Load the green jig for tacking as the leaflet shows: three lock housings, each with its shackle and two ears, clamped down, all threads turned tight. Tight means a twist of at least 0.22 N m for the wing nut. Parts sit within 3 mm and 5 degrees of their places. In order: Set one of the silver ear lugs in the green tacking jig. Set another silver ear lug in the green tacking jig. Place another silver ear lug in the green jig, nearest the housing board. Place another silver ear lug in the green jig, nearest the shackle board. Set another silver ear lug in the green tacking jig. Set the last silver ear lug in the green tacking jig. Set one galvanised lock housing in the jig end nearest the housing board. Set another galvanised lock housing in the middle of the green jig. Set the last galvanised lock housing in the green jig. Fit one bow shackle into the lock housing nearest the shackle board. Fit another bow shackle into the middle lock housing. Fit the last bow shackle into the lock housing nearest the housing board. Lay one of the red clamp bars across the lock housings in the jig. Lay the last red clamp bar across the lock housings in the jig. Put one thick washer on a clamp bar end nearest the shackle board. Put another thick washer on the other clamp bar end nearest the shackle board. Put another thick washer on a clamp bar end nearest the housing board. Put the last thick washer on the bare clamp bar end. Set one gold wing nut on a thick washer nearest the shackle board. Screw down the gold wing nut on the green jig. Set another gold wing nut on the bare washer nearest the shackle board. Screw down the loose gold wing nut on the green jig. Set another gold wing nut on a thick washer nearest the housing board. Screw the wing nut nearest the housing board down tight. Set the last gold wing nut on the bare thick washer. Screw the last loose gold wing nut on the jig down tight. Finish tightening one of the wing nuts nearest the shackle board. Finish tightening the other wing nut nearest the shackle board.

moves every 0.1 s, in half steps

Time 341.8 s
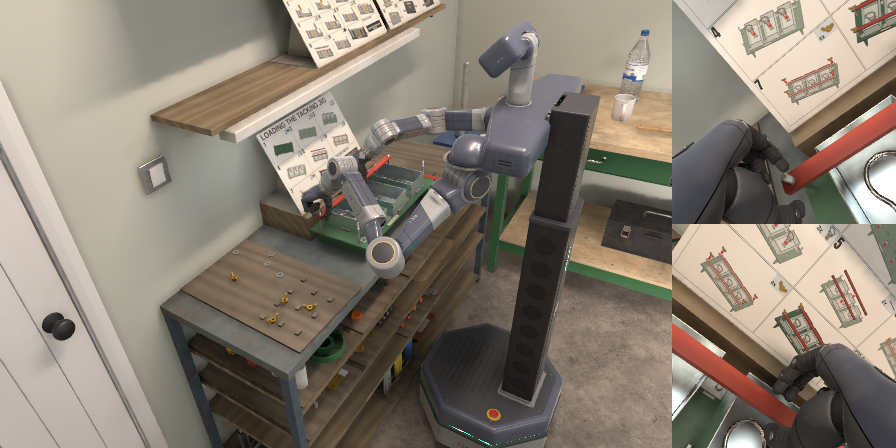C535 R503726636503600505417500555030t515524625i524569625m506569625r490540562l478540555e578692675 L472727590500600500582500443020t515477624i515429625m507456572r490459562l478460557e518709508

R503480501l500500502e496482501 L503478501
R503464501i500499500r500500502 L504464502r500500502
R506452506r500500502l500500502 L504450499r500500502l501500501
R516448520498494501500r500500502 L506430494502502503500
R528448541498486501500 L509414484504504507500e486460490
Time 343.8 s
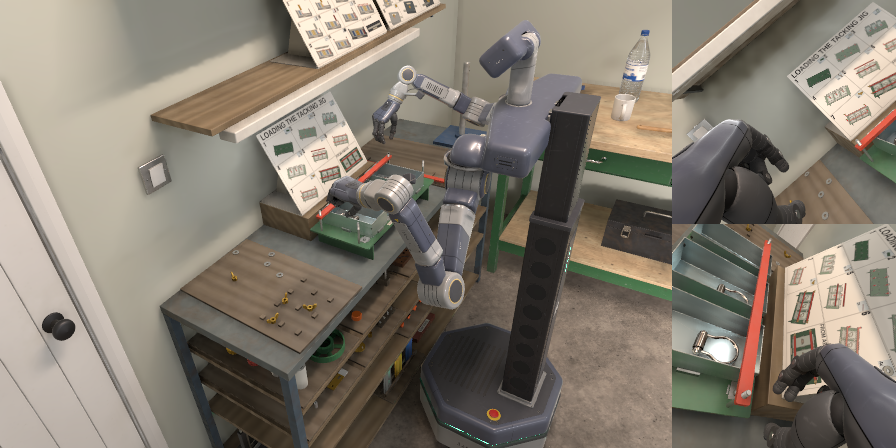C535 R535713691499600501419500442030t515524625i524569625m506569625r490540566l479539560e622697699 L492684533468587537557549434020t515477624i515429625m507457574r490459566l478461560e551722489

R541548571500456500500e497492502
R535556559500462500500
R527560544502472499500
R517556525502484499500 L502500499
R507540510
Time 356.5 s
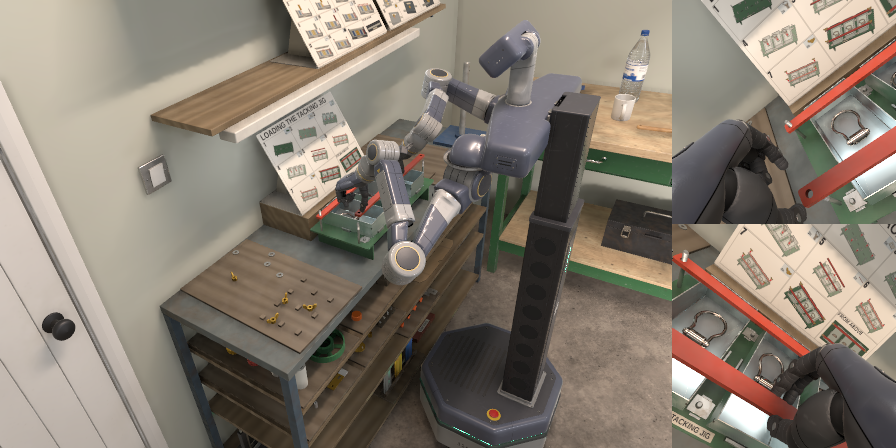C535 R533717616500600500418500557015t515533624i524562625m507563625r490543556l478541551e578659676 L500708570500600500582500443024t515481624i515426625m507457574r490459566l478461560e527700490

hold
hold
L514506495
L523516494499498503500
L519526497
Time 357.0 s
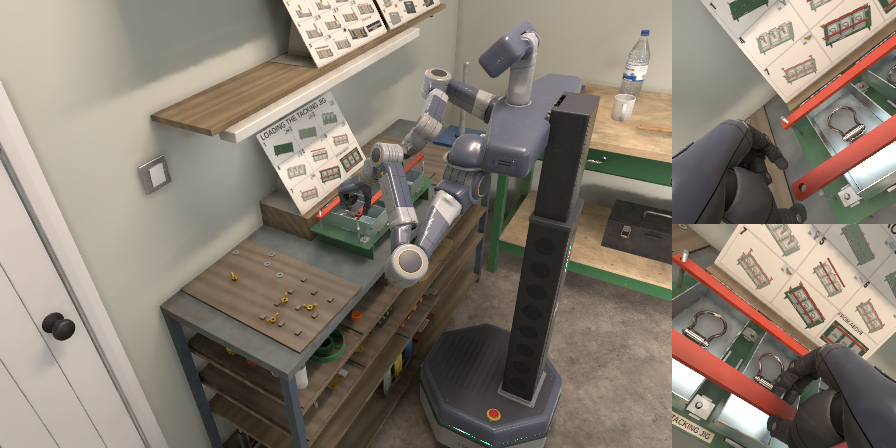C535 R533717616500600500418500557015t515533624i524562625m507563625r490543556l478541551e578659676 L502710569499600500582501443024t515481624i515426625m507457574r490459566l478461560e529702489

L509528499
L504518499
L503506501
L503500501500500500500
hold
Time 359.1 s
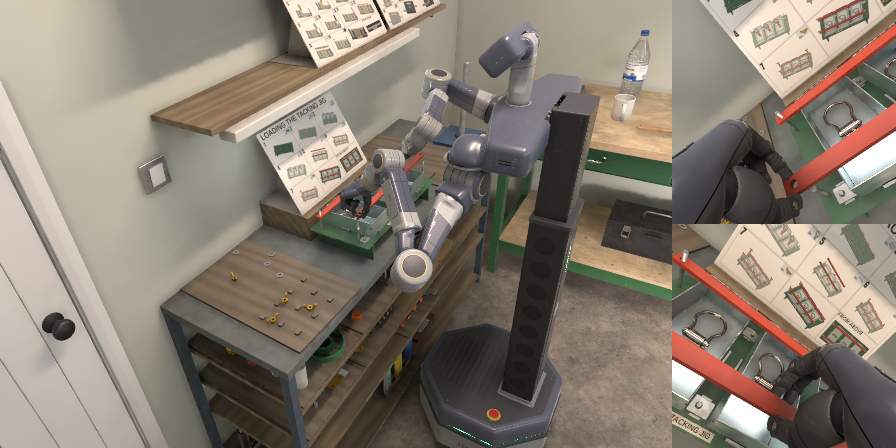C535 R533717616500600500418500557015t515533624i524562625m507563625r490543556l478541551e578659676 L502714569500600500582500443006t515470624i516440625m507457572r490459564l479461558e532706489

Lt502479493i504520492m500500497r500500497
Rt504521492m499489494 Lm500500497r500500497l500500498
Lm500500497r500500497l500500498
hold
Lm500500497r500499497l500499498
L503500501
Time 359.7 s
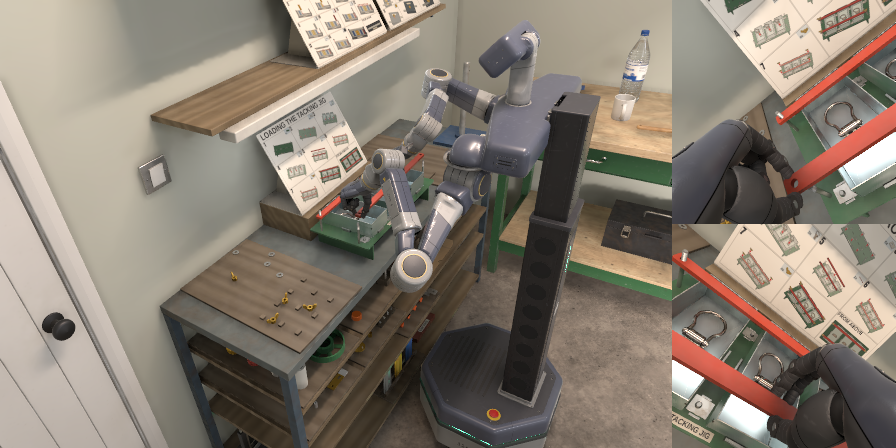C535 R533717616500600500418500557015t515533624i524562625m506563624r490543556l478541551e578659676 L502714569499600500583500444006t516469624i518440626m507457567r490459559l479460554e532706489

R503500498500502500500 L503504501m500500497r500499497l500499498
R503504498502502499500 L501508502
R503506498503502498500 L499514503e506504498
R503508498503504498500 L499518503m500499498r499499499l500499499
R503510498502504499500 L499518503
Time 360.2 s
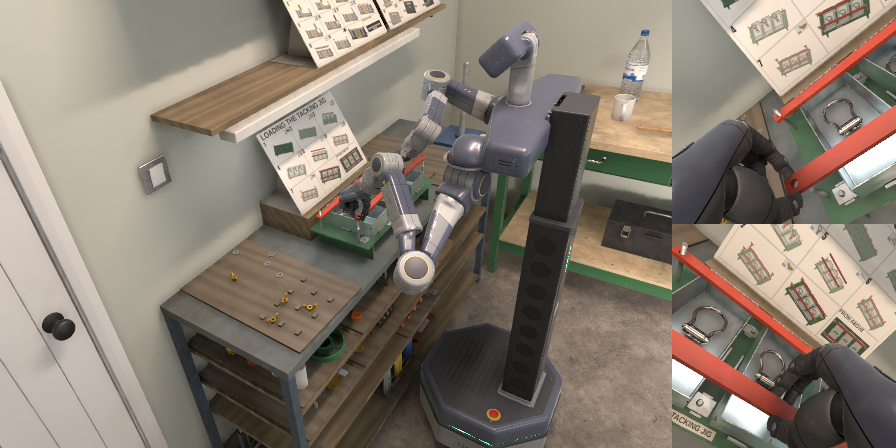C535 R533719616502600502419500559015t515533624i524562625m506563624r490543556l478541551e576660674 L501717569500600500583500444006t516469624i518440626m507456564r490458557l478459552e534707489

R503508498502504499500 L499516503
R504504499 L499512503
R504500499502502499500 L501506502
Lt503480493i501520492m500499500r500499500
hold
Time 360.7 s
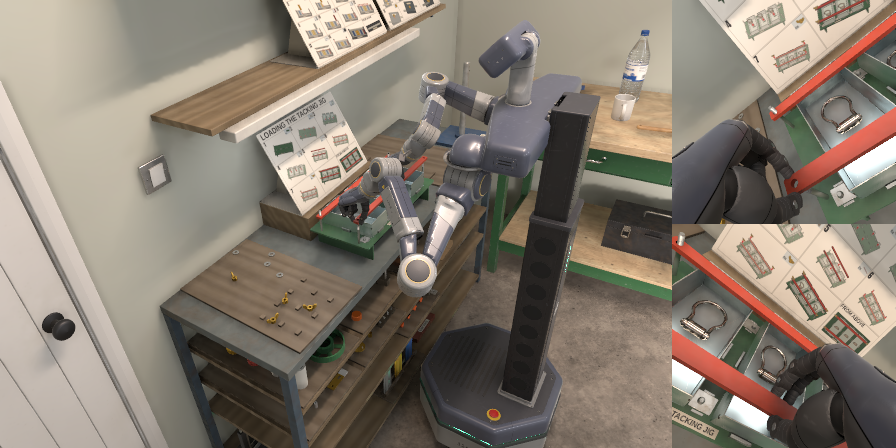C535 R533721616503600503420501560015t515533624i524562625m506563624r490543556l478541551e575661673 L501720570500600500582500443007t516469624i518440626m507455563r490458556l478458551e535709489

hold
hold
hold
L506498501
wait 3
R503500501 L503502501
R503506501 L503506501
R503510501499500503500 L503508501
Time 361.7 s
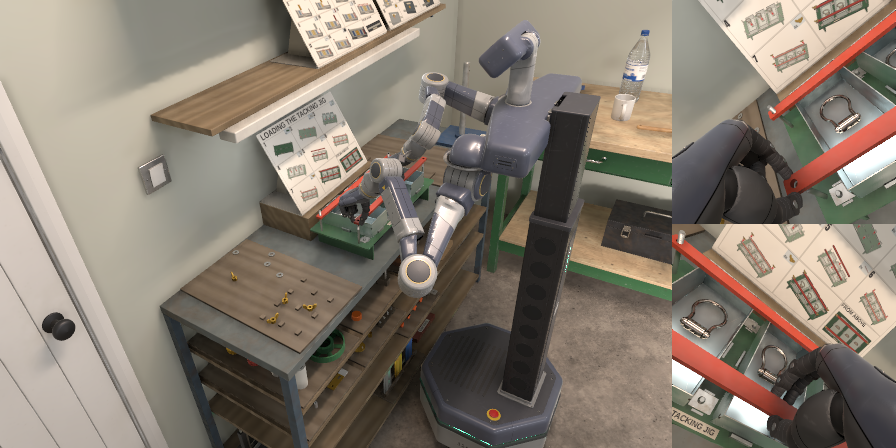C535 R533722616503600503420501560015t515533624i524562625m506563624r490543556l478541551e575662673 L501721570499600500582500443007t516469624i517440626m507455563r490457556l478458551e536710489

R502508499 L503508501
hold
Lt504480493
hold
R503496501
hold
R503498501 L504502499
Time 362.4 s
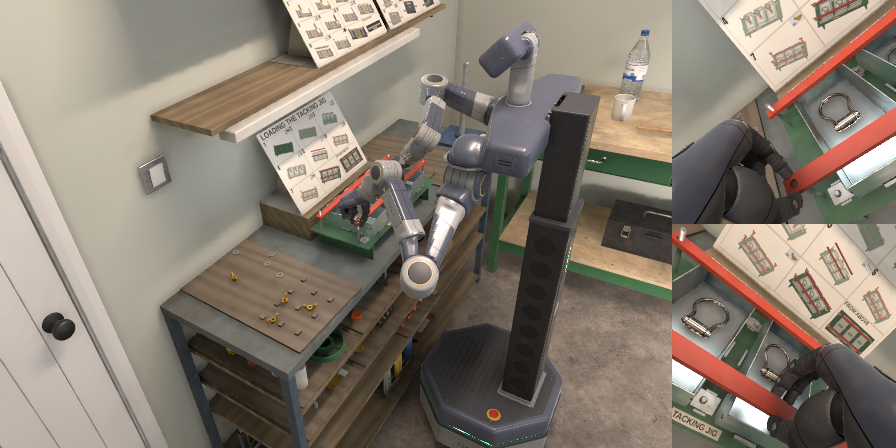C535 R533724616502600502420500560015t515533624i524562625m506563624r490543556l478541551e575663673 L501722570499600500582500443007t516469624i517440625m507455563r490457556l478458551e537711489

R503502501 L504506499
R503506501 L503512501
R503510501e499500498 L503514501
R503508501 L503512501
R503504501 L504508502
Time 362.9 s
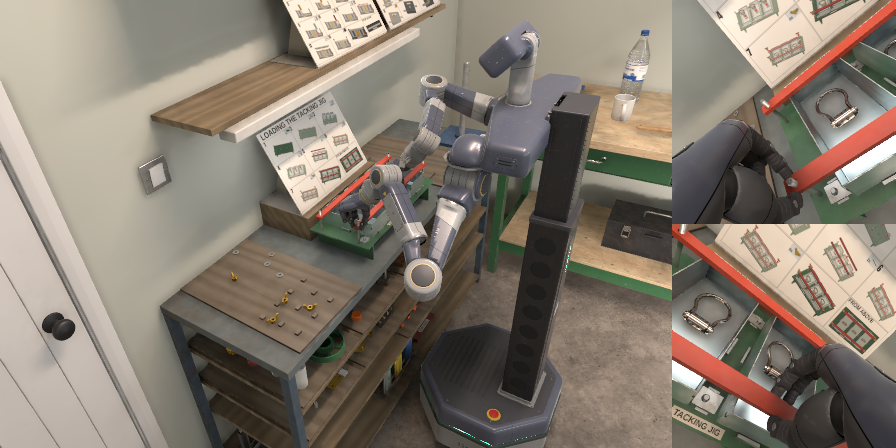C535 R533727616502600502420500560015t515533624i524562625m506563624r490543556l478541551e575664673 L501726570499600500582500443007t516469624i517440626m507455563r490457556l478458551e539713489

hold
L504500499
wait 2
R502498499t504517495i498491497m499492497 Lt503485496i501515495
Rt501506499i499497499m500497499 L503498501t501495499i500505499
Rt500499500i500501500m500501500 Lt500501500i500499500
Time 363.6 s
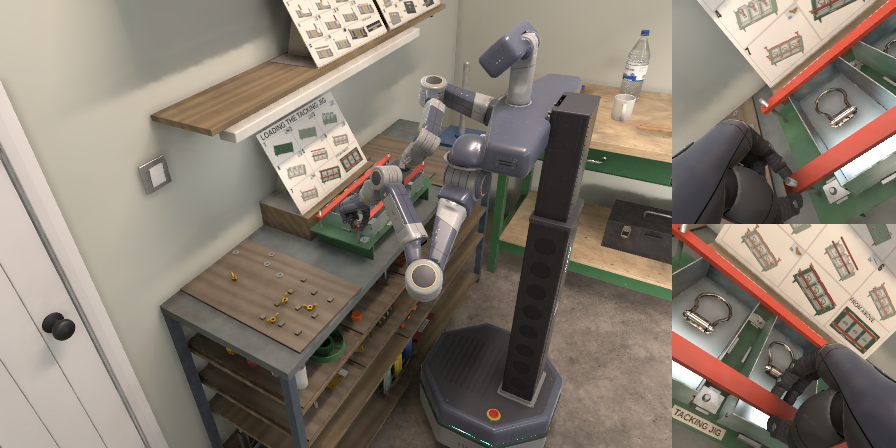C535 R533727616502600502420500560015t514532624i524562625m506563625r490543556l478541551e575664673 L501726570499600500582501443008t516469624i515439626m507455563r490457556l478458551e540714489

R504498499t500498500i500502500m500502500 Lt500502500i501499500
Rt500497500i500503500m500503500 Lt501504500i501498500
Rt500495500i500504500m500504500 Lt500504500i500497500
Rt501491500i500505500m500505500r500498503l500500503 Lt500507500i500491499m500501505r500502503l500501501
Rt501490500m500503500r500497504l500499503 Lt499505500i499492499m500502507r500503504l501502505
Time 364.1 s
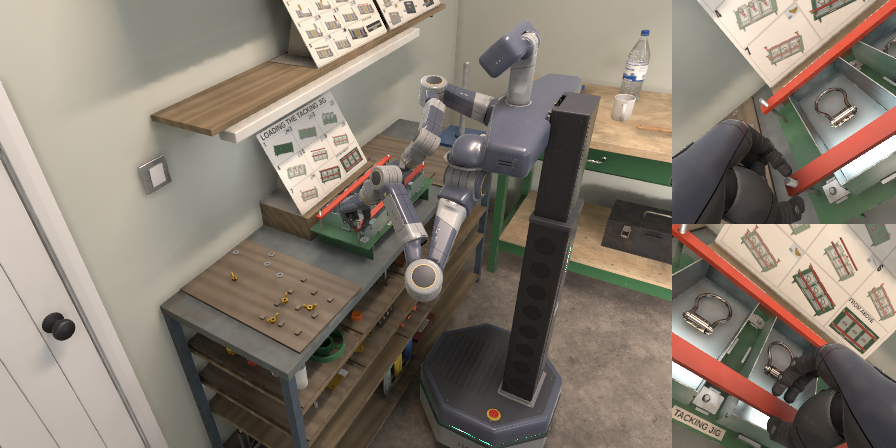C535 R533727616502600503420500560022t514531624i524567625m506568625r490543557l478541551e574664673 L501726570500600500582500443016t516475624i516434626m507455564r490458557l478459551e540714489

Rt501489501r500498506l501498506 Lm500502507r500502506l500501504
Rt501489501l500499503 Li499499500m500500506r500501505l500501503
R506498498 L503496501m500500505l500500502
R506490498t500489502r500500502l500500502 L504488499r500500502
R504480499t500494501r500500502 L504478499r500500502l501500502
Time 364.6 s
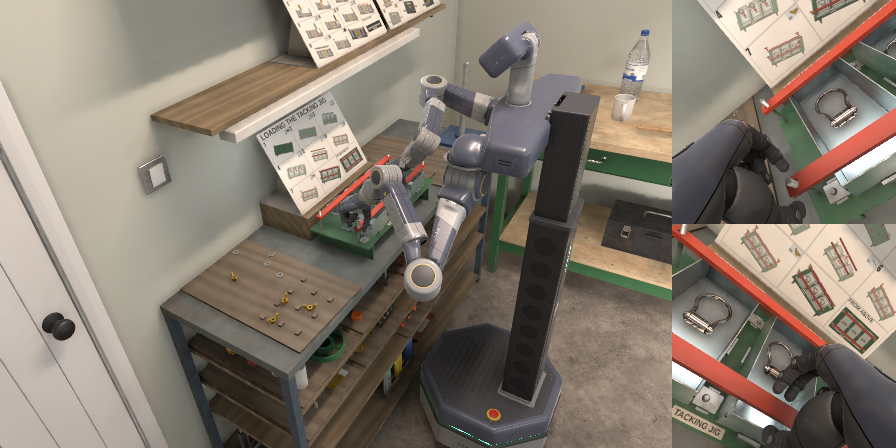C535 R533726616502600502420500560034t516520624i524569625m506569625r490540563l478540556e575664673 L501725570500600500582500443021t515478624i515429625m507457574r490460564l478460557e539713489

R504462502t500503500r500500502 L501466502r500500502
R504444507t500506500r500500502l501500502e512470507 L496460501r500500502l500500502
R516426516501498502500e524458518 L478464493l500500502
R528412527502496503500e537452526 L459474486
R544416543503496505500e554458544 L439488481499500498500
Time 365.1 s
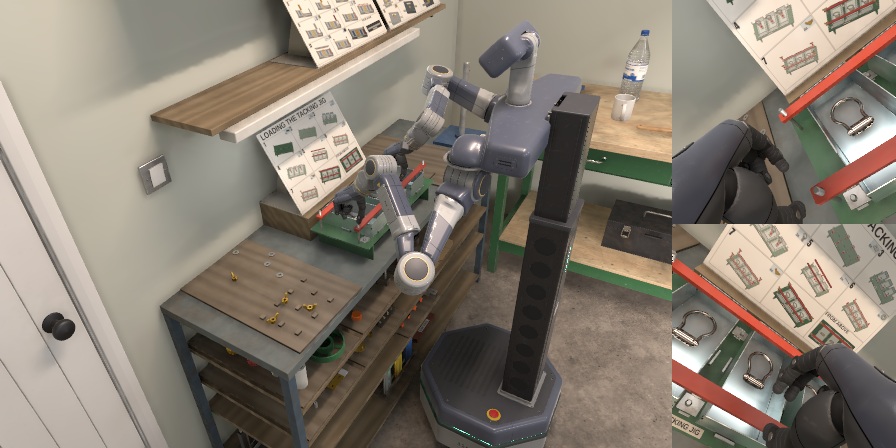C535 R536710619500600503419498559030t515524625i524569625m506569625r490540566l479540559e580655676 L496717568500600500582500443021t515478624i515429625m507457574r490460566l478461559e534707489

R554426558504494507500e571466556 L429498478
R561440570506494508500e586476563 L439502481500500500500
R568450575507492510500e595496566 L458502487
R573460576508492512500e597526569 L481502493
R574466578506492513500e607550565 L496500498
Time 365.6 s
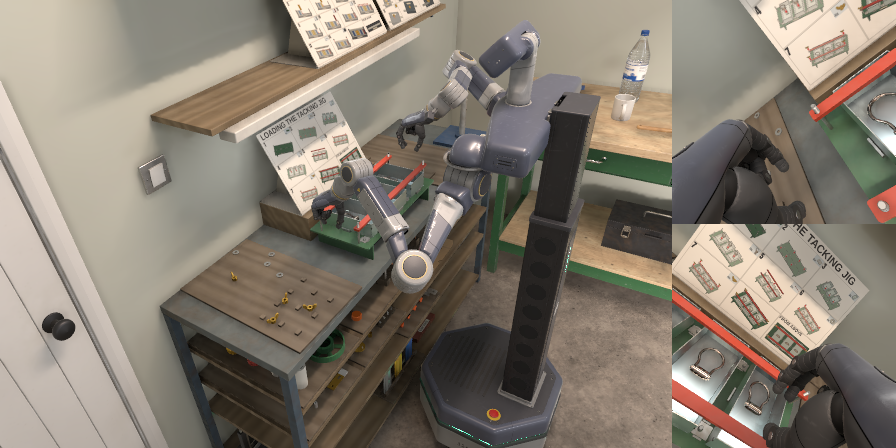C535 R552694637491599508416488553030t515524625i524569625m506569625r490540566l479540559e603652693 L482717564501600500582499443021t515478624i515429625m507457574r490460566l478461560e533706489

R574472581506490513500e624566559
R574478581509490513500e650568551
R573482579507490514500e670574527
R570484576506492513500
R571486577506492513500
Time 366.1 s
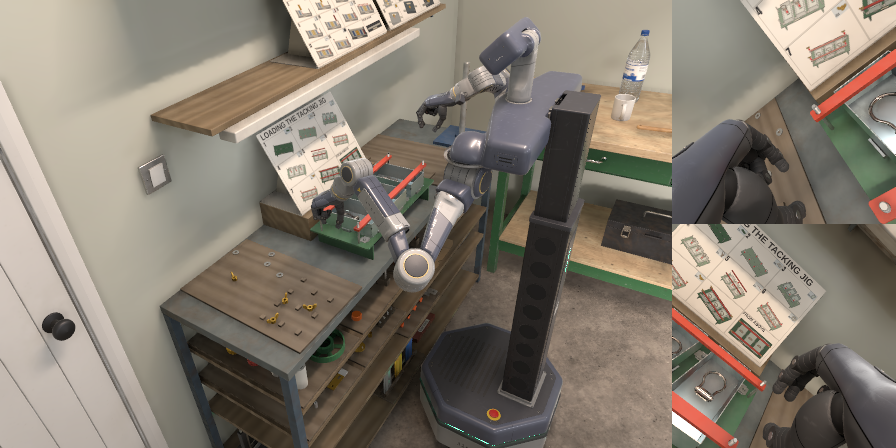C535 R570687659477596513414474544030t515524625i524569625m506569625r490540566l479540559e644673703 L482717564500600500582500443021t515478624i515429625m507457574r490460566l478461560e534706489

R574490581507490514500
R575490582507490514500e618662418
R576490584506490513500e578644409
R576492584506490513500e536624410
R575494582506492513500e510598421
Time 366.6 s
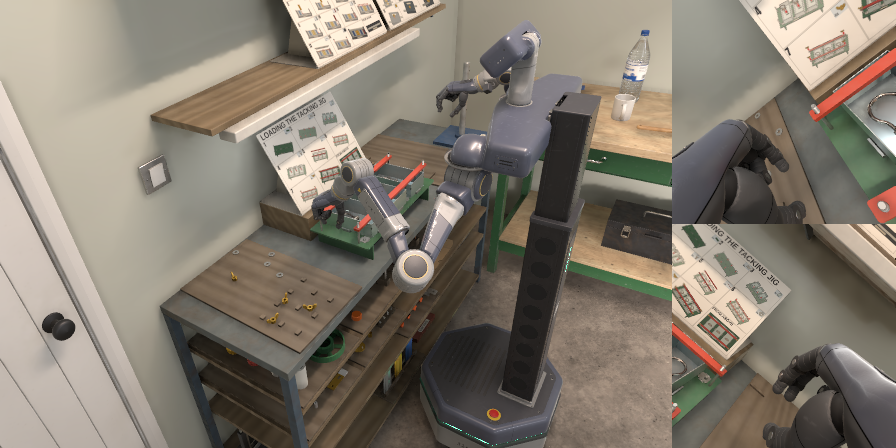C535 R590685682463592515415460535030t515524625i524569625m506569625r490540566l479540559e671713682 L482717564500600500582499443021t515478624i515429625m507457574r490460566l478461560e533706489

R575498582505492511500
R573498583506494508500
R570498578504494507500
R565498572
R552500556501498502500
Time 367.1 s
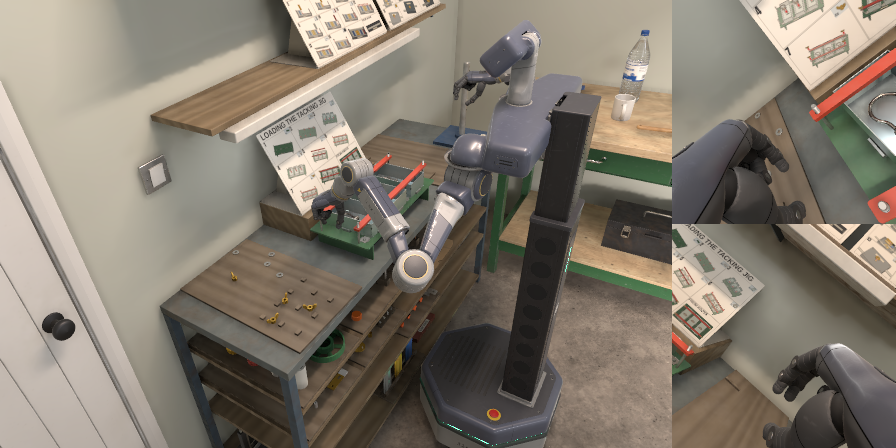C535 R608684703454588515417452529030t515524625i524569625m506569625r490540566l479540559e671724672 L482717564500600500582499443021t515478624i515429625m507457574r490460566l478461560e533706489

R537500540e511492498
R520498523
hold
hold
hold
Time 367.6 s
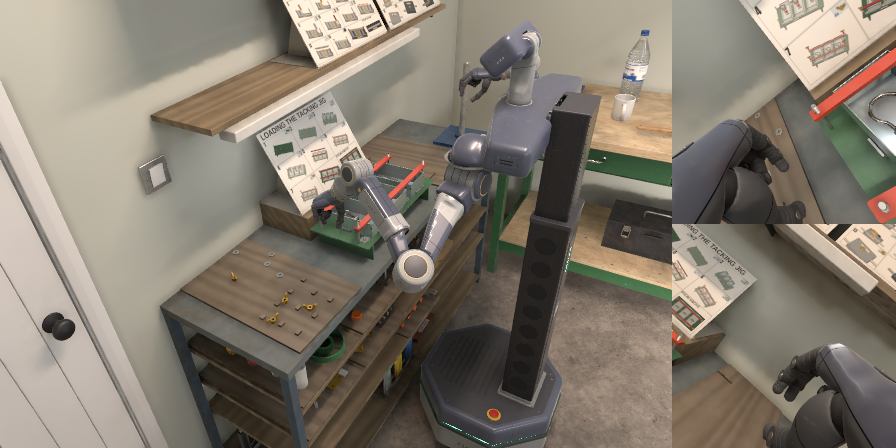C535 R613684709454587515417451528030t515524625i524569625m506569625r490540566l479540559e673723672 L482717564500600500582499443021t515478624i515429625m507457574r490460566l478461560e533706489

hold
R501500497
R499500496 L501500497
hold
hold
hold
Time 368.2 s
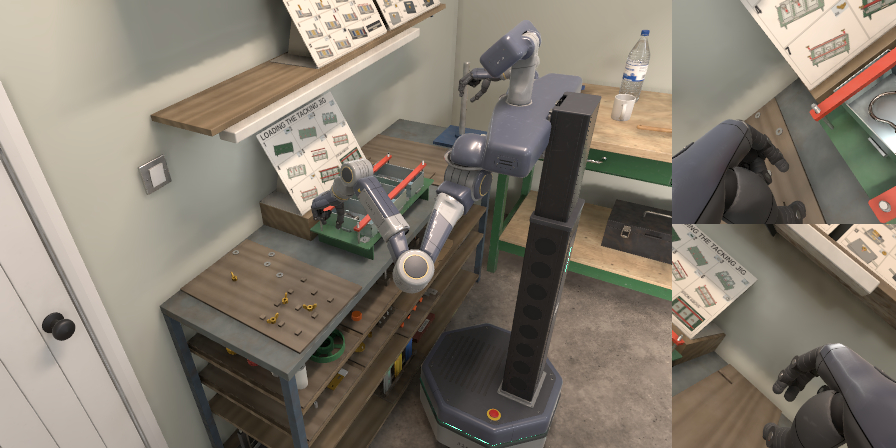C535 R613684709454587516417452529030t515524625i524569625m506569625r490540566l479540559e673723671 L482718564500600500582499443021t515478624i515429625m507457574r490460566l478461560e533706489

Li500499500
L502498499t499506501i499492501
Lt499517502i499480502
Lt500528500i500475500
Lt501527498i501475497
Lt501518497
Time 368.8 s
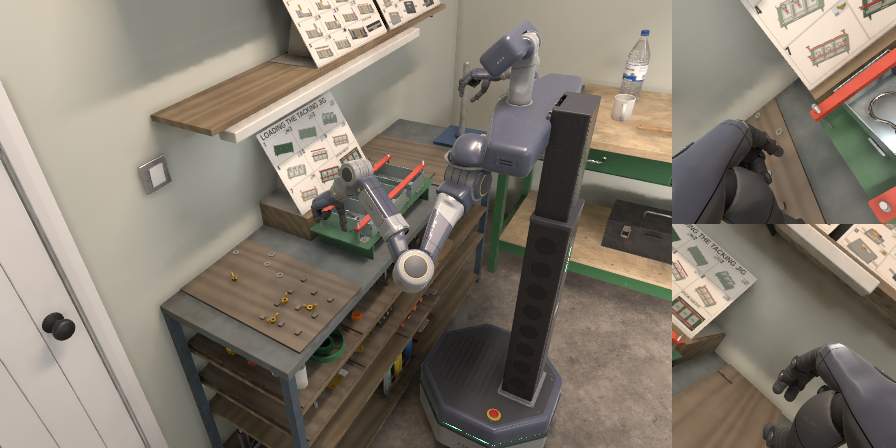C535 R613684709454587516417452529030t515524625i524569625m506569625r490540566l479540559e673723671 L482717564500600500582499443054t515500626i515406627m507457574r490460566l478461560e533706489

Lt500508498
hold
hold
hold
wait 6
L488510496t500493502i500513502
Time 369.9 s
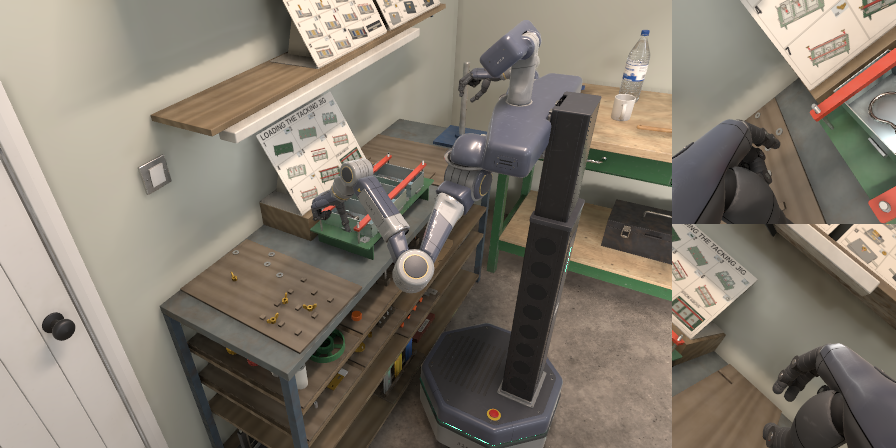C535 R613684709454587516417452529030t515524625i524569625m506569625r490540566l479540559e673723671 L481718564500600500582500443071t515512623i515395624m507457574r490460566l478461560e533706489

L473522492500496500500t500489501i500517498
L456534489500486500500t500489501i500515496
L442544489500474500500t500490499i500512487e495510511
L432552485500462500500t500491494i501512485e490512517
L431554484501456502500t500489488i501511489e487516523
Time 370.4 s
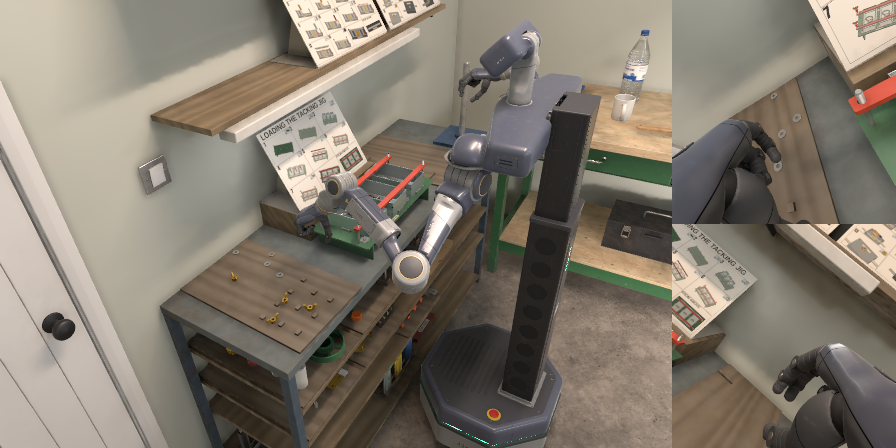C535 R613684709454587516417452529030t515524625i524569625m506569625r490540566l479540559e673723671 L466729561501600500593499463039t516494622i516422610m507457574r490460566l478461560e532709492

L434552484501452502500t500489484i501509495e484516526
L435550486499452503500t500490487i500502498
L432550485498452501500t501489493i500504499
L432552485500452500500t500498500i501504499r500500499
L432552485499458503500t500498499i500502500r500499500
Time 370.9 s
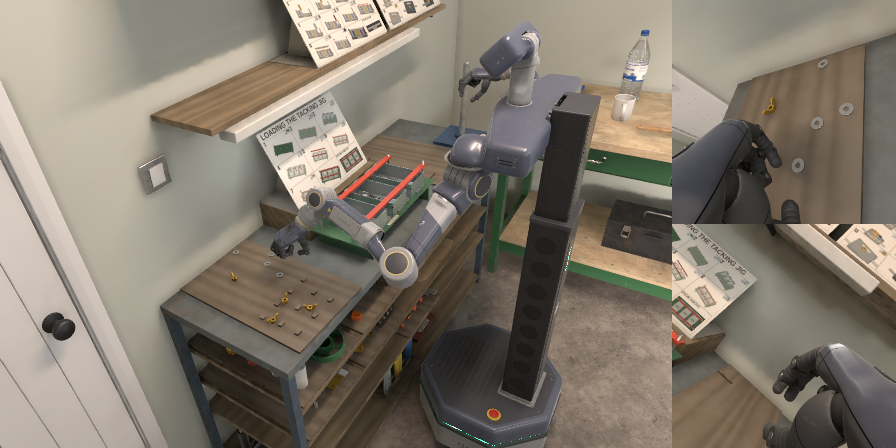C535 R613684709454587516417452529030t515524625i524569625m506569625r490540566l479540559e673723672 L448744557501600500600499506022t516481608i517430607m507457574r490460566l478461560e526713501

L437548485499468503500t501497499r500499500
L451538488501480502500t501498498i500500501r500500501
L466526492501490502500t500497499i501505499m500500499r500500499l501500499e486494515
L482512495t500499500i500500501m499500500r500501500l501500500
Li500499500
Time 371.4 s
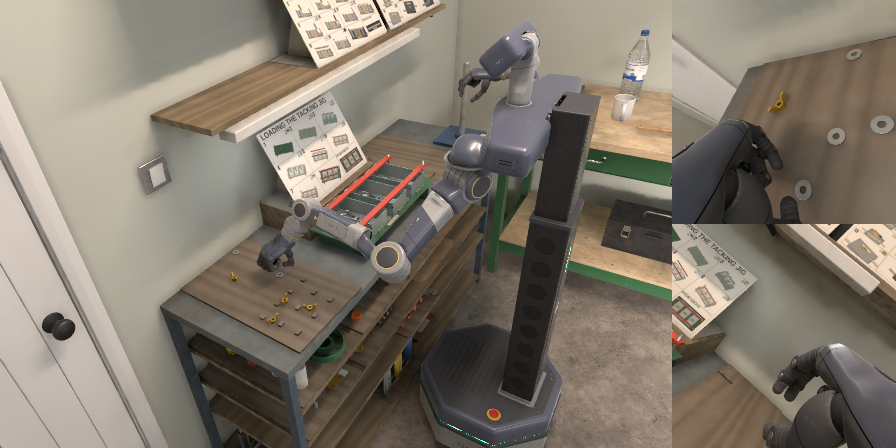C535 R613684709454587516417452529030t515524625i524569625m506569625r490540566l479540559e673723672 L437752555501600500598499519018t517477606i517431608m506457574r490460566l479461559e521713507

Lm500500501
hold
L502500499
L504508502
L504520507498500501500
L503528505
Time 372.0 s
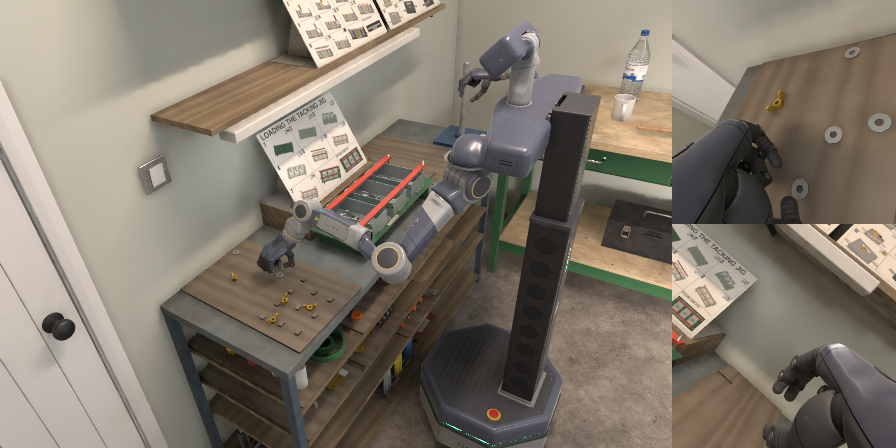C535 R613684709454587516417452529030t515524625i524569625m506569625r490540566l479540559e673723672 L438754556500600500598500519019t517477606i517430608m506457575r490460566l479461560e522714507

L504532502
L503528501
L502520499
hold
hold
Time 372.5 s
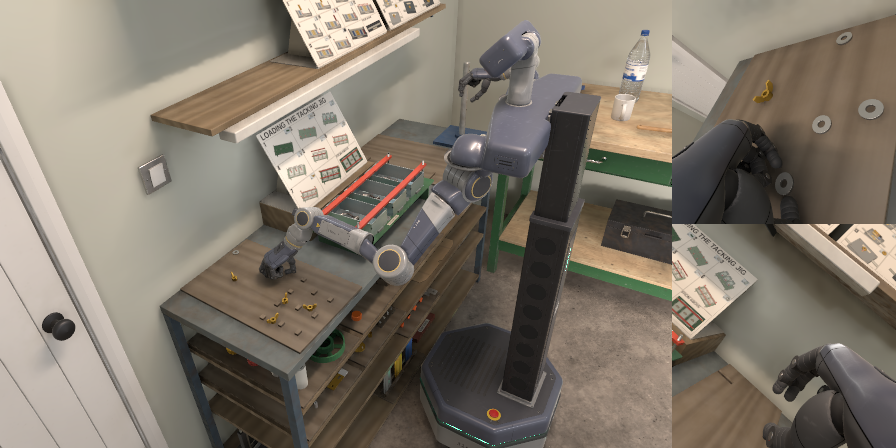C535 R613684709454587516417452529030t515524625i524569625m506569625r490540566l479540559e673723672 L438760556500600499598500519019t517477606i517430607m506457575r490460566l479461560e523717508

L502498499
hold
Lt500496500i500504500
Lt500495500i500505500
hold
Li501505500
Lt501498500i501505500
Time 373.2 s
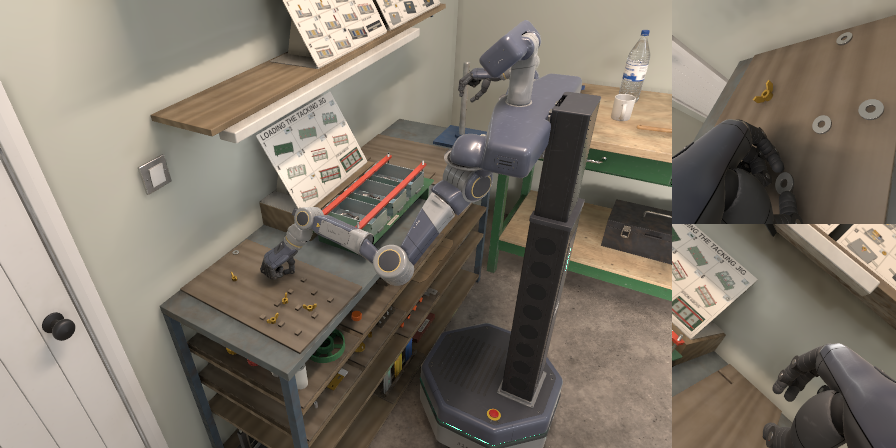C535 R613684709454587516417452529030t515524625i524569625m506569625r490540566l479540559e673723672 L438760556500600499598500519011t517472606i518436608m506457575r490460566l479461560e523717508

Lt501498500i501505500
Lt500497500i500505500
Lt500501500i500501500
Lt500498498i500503498m500500499r500499499l500500499
Lt500494497i501505497m500500497r500500497l500500497
L502498499t500492497i501507496
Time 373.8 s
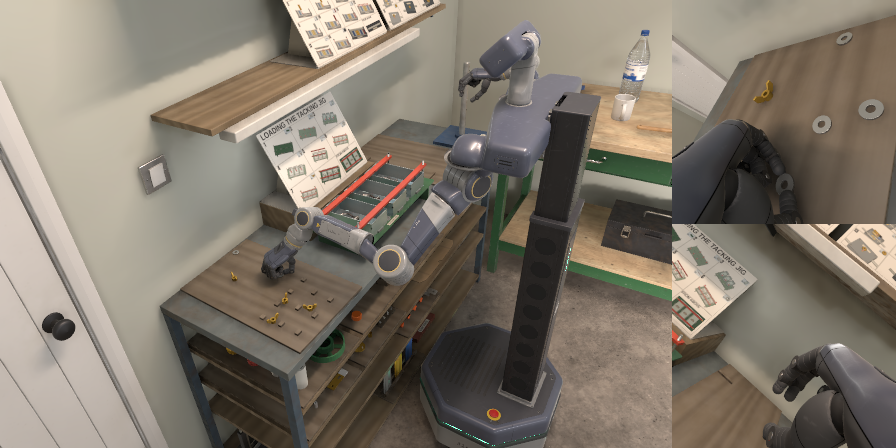C535 R613684709454587516417452529030t515524625i524569625m506569625r490540566l479540559e673723672 L438760556500600499598500519009t517471606i518439608m506457574r490460566l479461559e523717508

L502492499m500500497r500500497
L502482499t501492497i502509496m500500497r500500497l501499498
L502474499t501492496m500500497r500500497l501499498
L502466499500502500500m500500497r500500497l500499498
L504450502500504500500e487476492
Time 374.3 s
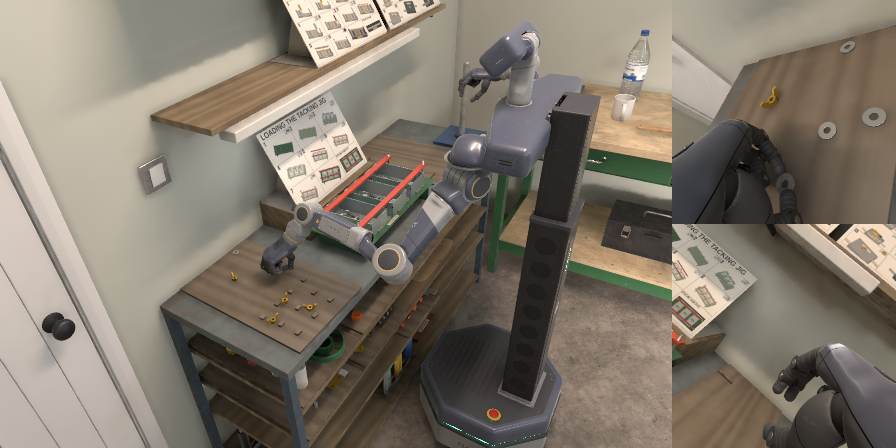C535 R613684709454587516417452529030t515524625i524569625m506569625r490540566l479540559e673723672 L438756556500600499598500519008t518470607i518438608m506457569r490460561l479460555e522715508

L506432506500504500500m500500497r500499497l500500498e484468491
L512416511500506500500e483466492
L520406518500510500500m500500497r500499498l500499498e481462493
L531406528500512500500e479462497
L539410536502512499500e479464502
